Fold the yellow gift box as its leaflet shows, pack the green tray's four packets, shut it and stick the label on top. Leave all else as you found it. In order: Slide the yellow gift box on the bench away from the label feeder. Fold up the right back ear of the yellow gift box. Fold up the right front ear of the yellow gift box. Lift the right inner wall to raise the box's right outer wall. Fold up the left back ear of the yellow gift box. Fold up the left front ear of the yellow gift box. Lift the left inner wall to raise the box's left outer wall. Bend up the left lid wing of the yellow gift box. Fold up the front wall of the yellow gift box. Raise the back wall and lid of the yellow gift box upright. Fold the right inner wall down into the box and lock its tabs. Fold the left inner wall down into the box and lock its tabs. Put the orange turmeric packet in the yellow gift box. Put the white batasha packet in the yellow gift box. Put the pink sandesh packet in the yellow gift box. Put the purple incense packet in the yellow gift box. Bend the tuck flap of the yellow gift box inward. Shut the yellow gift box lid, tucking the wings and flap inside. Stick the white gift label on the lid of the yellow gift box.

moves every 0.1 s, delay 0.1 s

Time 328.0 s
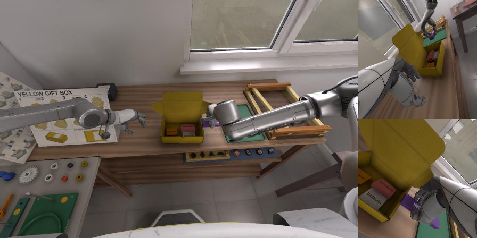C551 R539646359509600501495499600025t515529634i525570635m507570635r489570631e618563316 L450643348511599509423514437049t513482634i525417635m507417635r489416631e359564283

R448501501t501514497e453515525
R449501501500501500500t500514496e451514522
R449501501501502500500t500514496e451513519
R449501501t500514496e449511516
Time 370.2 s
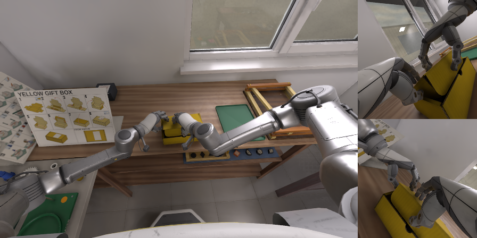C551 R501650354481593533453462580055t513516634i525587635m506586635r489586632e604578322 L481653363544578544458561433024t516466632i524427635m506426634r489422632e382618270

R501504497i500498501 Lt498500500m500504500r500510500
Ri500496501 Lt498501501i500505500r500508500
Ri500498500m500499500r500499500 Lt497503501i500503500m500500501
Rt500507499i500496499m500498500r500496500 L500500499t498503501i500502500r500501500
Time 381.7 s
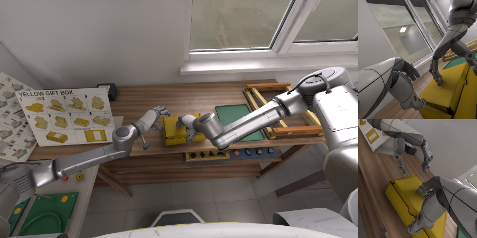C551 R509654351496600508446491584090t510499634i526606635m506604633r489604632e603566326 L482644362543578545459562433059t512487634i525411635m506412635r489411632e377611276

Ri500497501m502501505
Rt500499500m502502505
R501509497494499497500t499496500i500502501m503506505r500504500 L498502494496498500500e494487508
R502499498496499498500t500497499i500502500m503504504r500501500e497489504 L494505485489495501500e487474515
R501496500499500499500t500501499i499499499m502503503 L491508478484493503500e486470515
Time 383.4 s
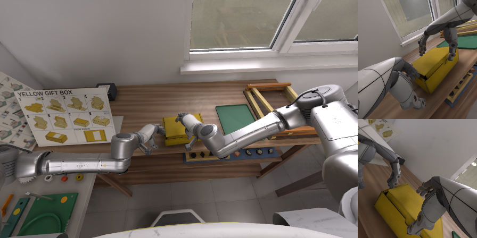C551 R506650352484594531456465583091t510497634i525605636m506604636r489605632e606577320 L477657341530595512473521406059t512487634i525412635m506412635r489411632e372596283

R499501504 L500509499i500500501
R499500506
R500500505
R500500503
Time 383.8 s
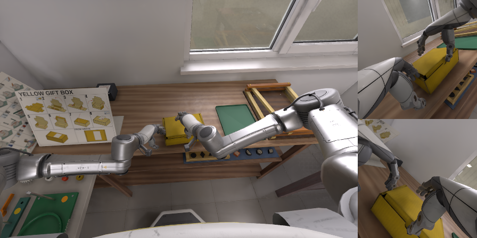C551 R505650355483592534458462582091t510497634i525605636m506604636r489605632e606580320 L477657342531594514473523406060t512487634i525411635m506412635r489411632e373598282

hold
R500496501
R501491502
R501488502 Li499501501
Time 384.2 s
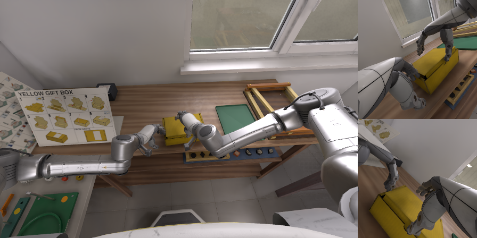C551 R505649355483592534458462582091t510497634i525605636m506604636r489605632e606579321 L477657342531594514473523407059t512487634i525411635m506412635r489411632e373598282

R500488502e500489504
R499488502
R499488503
R500488504
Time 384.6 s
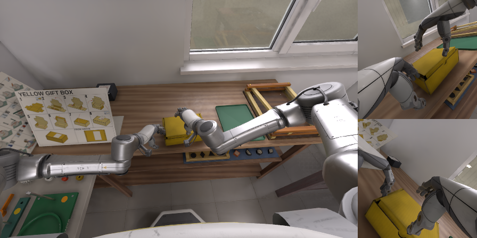C551 R505644357483592534458462582091t510497634i525605636m506604636r489605632e606575322 L477657342531594515473523407059t512487634i525411635m506412635r489411632e373598282

R500488503
R500488503
R500488504
R500489503e499490503
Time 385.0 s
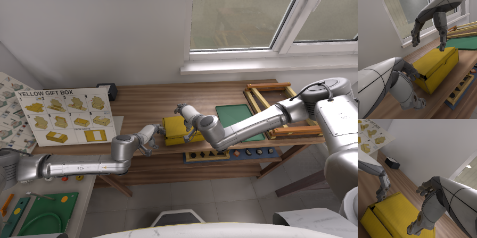C551 R505639358483592534458462582091t510497634i525605636m506604636r489605632e607572323 L477657342531594515473523407059t512487634i525411635m506412635r489411632e373598282

R500489502e499490503
R500488502e499489503 Li499501501
R500488500e500491502
R500488499
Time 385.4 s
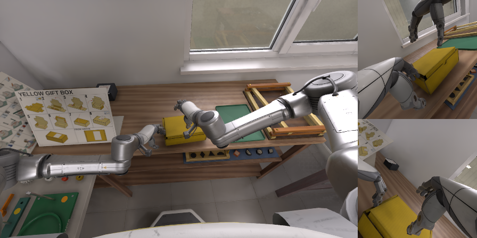C551 R505634359483592534458462582091t510497634i525605636m506604636r489605632e607567324 L477657342531594515473524407059t512487634i525411636m506412635r489411632e373598282

R501488499
R501491500
hold
hold
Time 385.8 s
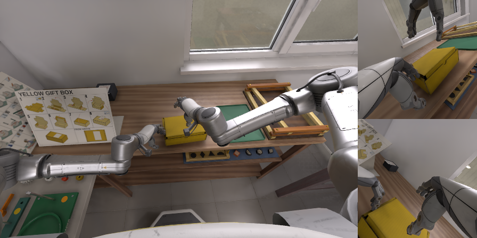C551 R504630359483592534458462582091t510497634i525605636m506604636r489605632e608564324 L477657342531594515473524407059t512487634i525411636m506412635r489411632e373598282

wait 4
Li500501500
hold
hold
R499502498
R491509492501499500500
R482517487501498500500e482521505
R478521485501498501500e478523506
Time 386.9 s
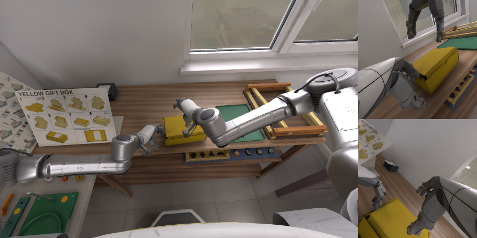C551 R502632357482592535457461581091t510497634i525605636m506604636r489605632e604569325 L477657342531594515473523407059t512487634i525411635m506412635r489411632e372598282

R478520485502499501500
R482518486501499501500
R486516490501499501500 Li499501501
R490516493
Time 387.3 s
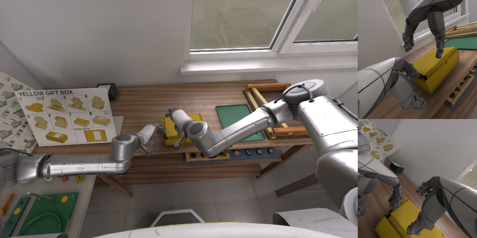C551 R493641351481591536456459580091t510497634i525605636m506604636r489605632e596579326 L477657342531594515473523407059t512487634i525411635m506412635r489411632e373598282

R494517497500499500500e492512499
R497515499e495506500 Li499501500
R500512501
R501509503
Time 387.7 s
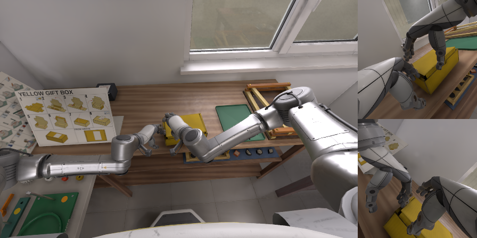C551 R490647350480591536455459579091t510497634i525605636m506604636r489605632e593583326 L477657342531594515473524407059t512487634i525411636m506412635r489411632e373598282

R500506505
R499502506
R500501508
hold
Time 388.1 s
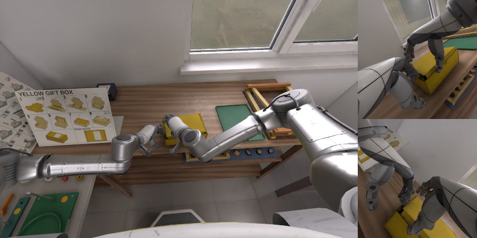C551 R490650351480591536455459579091t510497634i525605636m506604636r489605632e593584325 L477657342531594514473523407059t512487634i525411635m506412635r489411632e373598282

Li498502501
R500499500
hold
hold
R501499502
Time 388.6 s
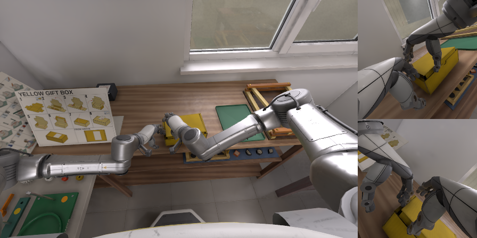C551 R489650353480591536455459579091t510497634i525605636m506604636r489605632e593584326 L477657342531594515473524407059t512487634i524411636m506412635r489411632e373598282

R501498503 Li499502500
R500499503
R500499502
R501495502t500503501
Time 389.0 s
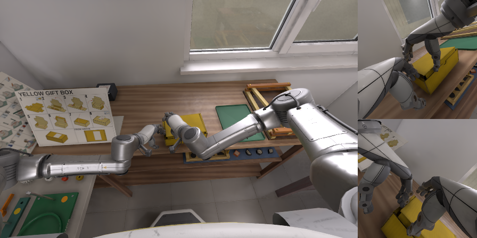C551 R489650354480591536455459579093t510495633i525605636m506604636r489605632e593584326 L477657342531594515473524407059t512487634i524411635m506412635r489411632e373598282

R501491502e500492503 Li500502501
R500489502t501505501e500490504
R500489503t501506501e500492503
R500489503e501492503
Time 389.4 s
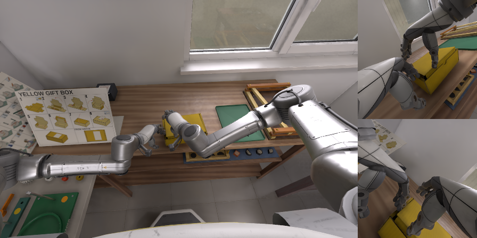C551 R489646355480591536455459579091t510497634i525605636m506604636r489605632e593581327 L477657342531594515473524407059t512487634i525411636m506412635r489411632e373598282

R500489502t500501500e500492503
R500489502t500499500e500491503
R500489502t500498500
R500489503
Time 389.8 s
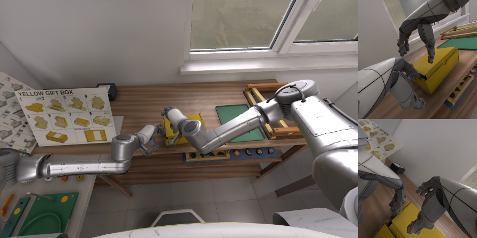C551 R489641356480591536455459579090t510499634i525605636m506604636r489605632e593577328 L477657342531594515473524407059t512487634i525412636m506412635r489411632e373598282

R500490503
R500489502 Li499502500
R501490501
R501494501
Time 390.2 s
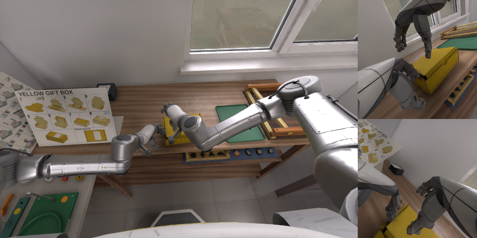C551 R489636357480591536455459579091t510498634i525605636m506604636r489605632e594574329 L477657342531594515473524407059t512487634i525412635m506412635r489411632e373598282

hold
hold
hold
R501509490e499506499 L501510500i498502500
R502518481e498516496 L500511500
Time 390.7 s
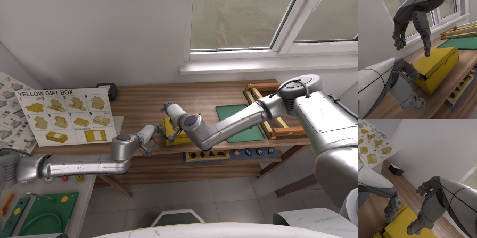C551 R489636357480591536455459579091t510498634i525605636m506604636r489605632e594573329 L477657342531594515473524407059t512487634i525411635m506412635r489411632e373598282

R503519482e499519494 L500512499
R503518487e499516495 L500513500
R501518493e498513496
R500517499e498512496 L500512500496500502500i499503501
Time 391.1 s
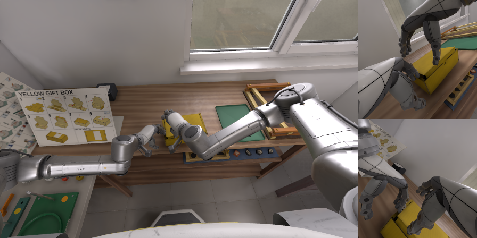C551 R489644350480591536455459579091t510498634i525605636m506604636r489605632e593582327 L477658342532594515473525407060t512487634i525411635m506412635r489411632e373599282

R501514502e498508497
R501510503e499504499
R500505505e499501500 Li499503502
R500502506e499499501
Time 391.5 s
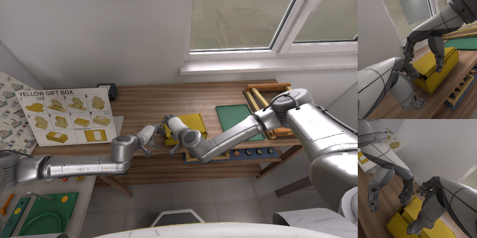C551 R489649350480591536455459579091t510498634i525605636m506604636r489605632e592584326 L477658342532593516473525407060t512487634i525411635m506412635r489411632e373599281

R500500507e499498501
R500498508e499497502 Li498503501
R500497507e499496502
R500496506
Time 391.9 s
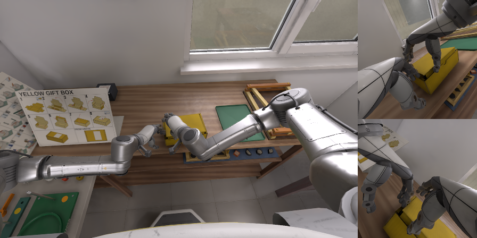C551 R489650353480591536455459579091t510498634i525605636m506604636r489605632e592583327 L477657342532593516473525407060t512487634i525411636m506412635r489411632e373599282

R500496506t500501500
R500496506t501503500 Li498503500
R500495506t501506501
R501494506
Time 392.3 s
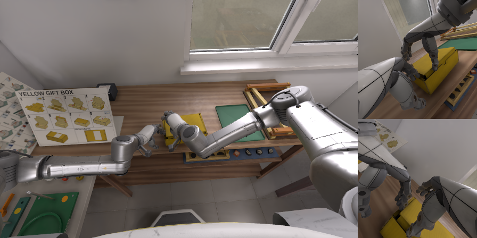C551 R488648355480591536455459579096t509492633i525605636m506604636r489605632e592582327 L477658342532593516473525407060t512487634i525411636m506412635r489411632e373599282

R501493505t501509502 Li499504500
R501493504t501510502
R500491503t502511502
R500491503 Li498506500
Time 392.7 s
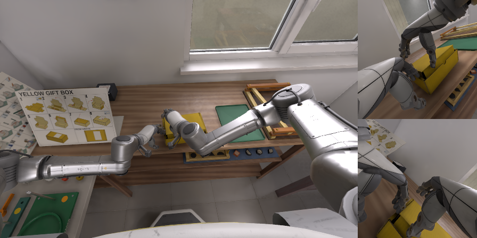C551 R488646356480591536455459580096t509493633i525605636m506604636r489605632e592580328 L477658342532593516473525407060t512487634i525410635m506412635r489411632e373599282

R500494503t502511501
Rt502512501e499496502
Li498507500
hold
